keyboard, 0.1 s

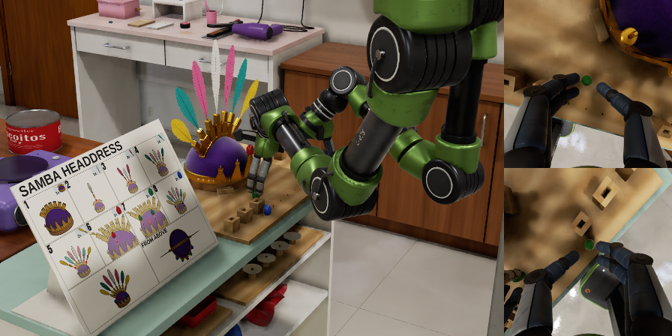R 147 751 1814, -5 98 19, 97 0 24, 24, tips 0 -21 145, 12 20 146, -12 20 146. L 15 767 1730, -20 98 6, 28 0 96, 24, tips 0 21 145, 12 -20 147, -12 -20 147. Base. Camera 816, 0 39 92, 100 0 0

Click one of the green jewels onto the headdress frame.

R> x1 L> a1 f4
